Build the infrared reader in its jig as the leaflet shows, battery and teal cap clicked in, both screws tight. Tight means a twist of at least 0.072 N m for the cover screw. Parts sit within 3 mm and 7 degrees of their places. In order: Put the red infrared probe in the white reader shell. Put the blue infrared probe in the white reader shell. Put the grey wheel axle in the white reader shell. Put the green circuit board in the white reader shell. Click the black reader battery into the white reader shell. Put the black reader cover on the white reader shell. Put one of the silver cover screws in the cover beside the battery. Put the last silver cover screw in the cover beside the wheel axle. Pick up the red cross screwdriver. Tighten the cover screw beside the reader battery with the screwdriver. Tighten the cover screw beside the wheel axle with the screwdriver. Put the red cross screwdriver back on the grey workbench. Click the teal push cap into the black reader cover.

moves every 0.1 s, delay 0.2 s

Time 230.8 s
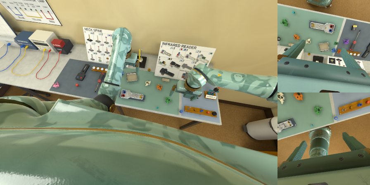C564 R560644313500600500597500476110e612561271 L482631348500600500403500525110e463603284

hold
L500498501
L500494505502501500500
L501487512505503500500
L502479520508505499500e484495517
L503471526511507499500e477492524
L503463530514509500500e473488529
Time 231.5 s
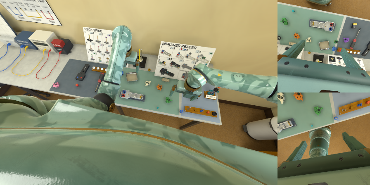C564 R560644313500600500597500476110e612561271 L482628350500600503404499526110e462602286

L503458531515511501500e470483533
R500499499 L502455529515512502500e464478536
L499454526514514503500e458471538
L494456522512514505500e454465537
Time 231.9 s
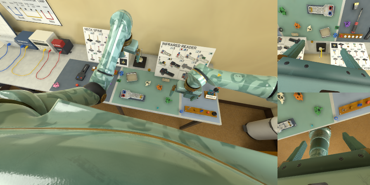C564 R560644313500600500597500476110e612561271 L484614362501598521408493538110e452597297

L487461517509514506500e450458533
L478468511506512508500e446453527
L467476506503509509500e443449520
L456483501499506509500e441447511
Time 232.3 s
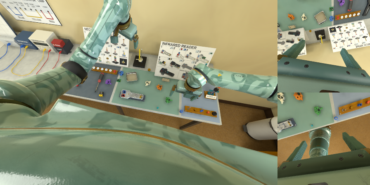C564 R560644313500600500597500476110e612561271 L481596372500593538418478553110e434583312

L446489496495502508500e442446502
L439494491492498506500e444447493
L434498485490494504500e445452483
L433501479489490501500e448457475
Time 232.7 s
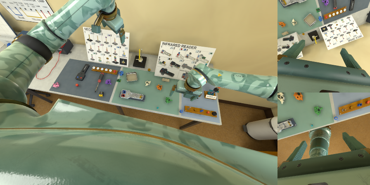C564 R560644313500600500597500476110e612561271 L465589373491592539427468560110e410562317

L435503473488487498500e453462470
L441504470488486495500e458470466
L449505468488486493500e465480465
L458506468489486492500e470485466
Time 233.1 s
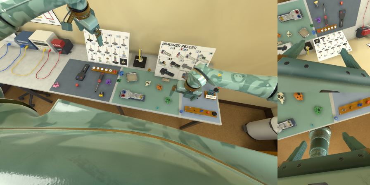C564 R560644313500600500597500476110e612561271 L438589365485596523421474555110e389543308

L467507470491487492500e477490470
L476507474493489492500e481494474
L483505479494491493500e486496479
L489503486496494495500e492499486
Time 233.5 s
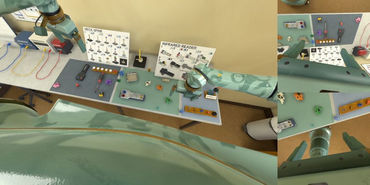C564 R560644313500600500597500476110e612561271 L420592352493599507409490541110e376537294

L494501492497496497500e495500492
Le499500499
L500500499
hold
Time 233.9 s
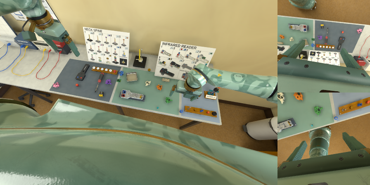C564 R560644313500600500597500476110e612561271 L414594346500600500405500532110e372536287

hold
hold
R502498499500501500460
R513489493500504500460
R525478486500507500460
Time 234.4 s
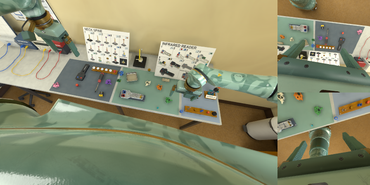C564 R560644313500600501597500476110e612561271 L414594346500600500405500531110e372536287

R536469480500510500475
R542464477500512500500
R545463475499513500500
R545463475499513500500
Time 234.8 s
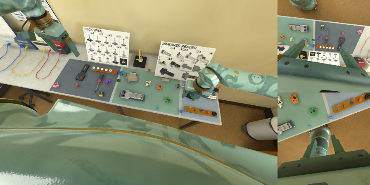C564 R569636308500600501594500467045e620555263 L414594346500600500405500531110e372536287

R545462476499513500500
R544462476499513500500
R544463475499513500500
R545463475499513500500
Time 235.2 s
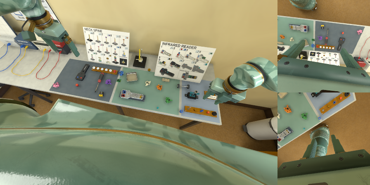C564 R588620298500600501587501450045e632545243 L414594346500600500405500531110e372536287

R545462476499513500500
R544463476499513499500
R539467479499512499500
R531474483499509500500
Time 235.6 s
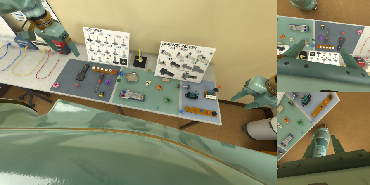C564 R606605288500600501576501435045e636538222 L414594346500600500405500531110e372536287

R519484490499505500500
hold
R501499500
hold
